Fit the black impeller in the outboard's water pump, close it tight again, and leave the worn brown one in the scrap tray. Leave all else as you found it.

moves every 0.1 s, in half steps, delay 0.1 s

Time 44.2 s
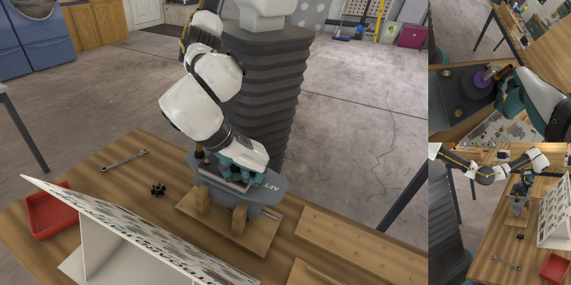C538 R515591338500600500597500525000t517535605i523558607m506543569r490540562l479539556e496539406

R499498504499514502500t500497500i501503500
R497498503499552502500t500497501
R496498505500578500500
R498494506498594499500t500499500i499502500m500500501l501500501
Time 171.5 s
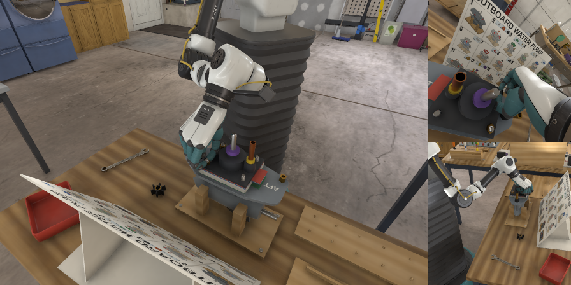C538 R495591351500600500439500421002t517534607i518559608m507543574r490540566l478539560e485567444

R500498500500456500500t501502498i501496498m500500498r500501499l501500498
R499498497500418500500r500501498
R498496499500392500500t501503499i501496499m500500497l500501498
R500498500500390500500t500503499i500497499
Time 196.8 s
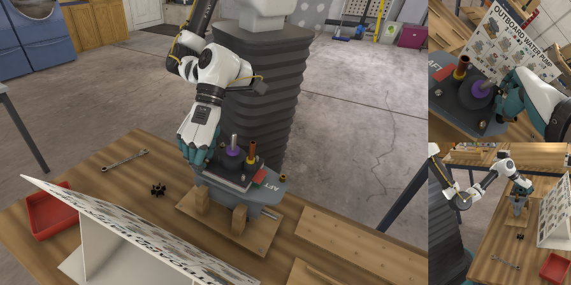C538 R495591351501600500447500415005t517533606i518561608m507544574r491540566l479539559e483566445

R499498502i500500499
R499498502500494500500t501502498i501494497m500500499r500501499
R499498502500456500500t501508495i502489494m500500497r500500497l500500498
R500498500499418502500t502513492i503485492
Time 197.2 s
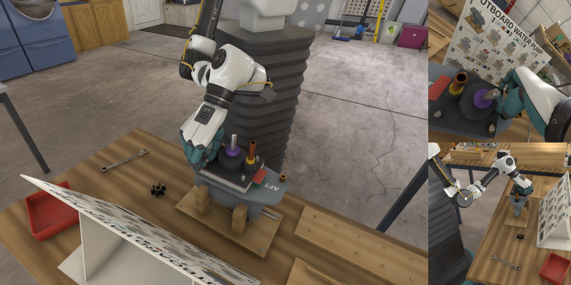C538 R495591351500600500441500419003t518534606i518559608m507544573r491540565l479539559e482566445

R500496500499392502500t501512494i502488494m500500497r500500497l501500497
R502496501500392500500t501510495i502491495
R502496501501422498500t501503499i501498499m500500501r500500501l500500501
R504496501499468497500t500499500i500502500
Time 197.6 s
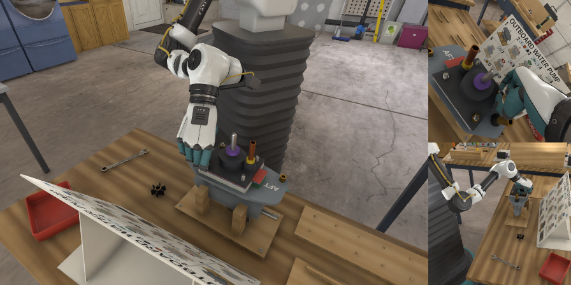C538 R495591351499600500502500400002t517534606i519558607m507544570r491540562l479539556e459553447

R503498503499532497500t500496500i499504500
R503498503500580500500
R503498503500608500500t500498500
R506496502499608502500t500505500i501495500m499500503r499500502l500500502
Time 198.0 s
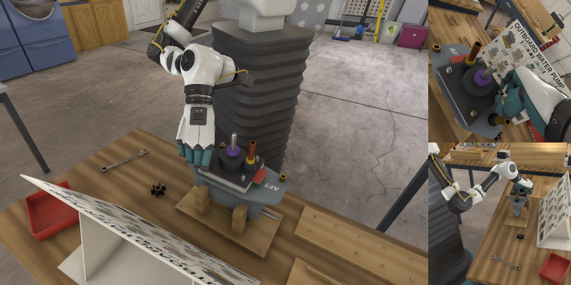C538 R495591351500600500487500401007t518531606i518561607m507544572r491540564l479539558e465558448

R506496502499578502500t500505500i501495500
R504496501499540502500i500498500m500500502
Rt500500499i500497498
R499498502500494500500t501506496i501492495m500500497r500501498l500500498
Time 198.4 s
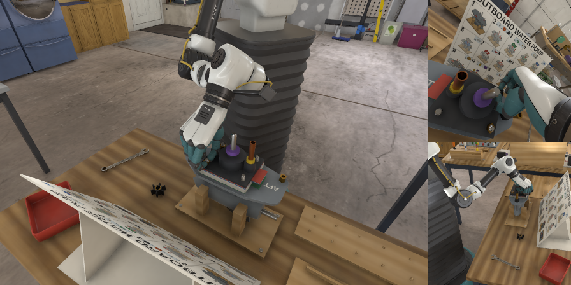C538 R495590351500600500439500421003t517534606i518560608m506544574r490540566l479539560e485567444

R499498502502458501500t502512493i503487492r500500497
R500498500500418500500t502514493i503486492m500500497l501500497
R501498498500392500500t501512494i501487493m500500497r500500497
R503498499500390500500t501508496i499491495
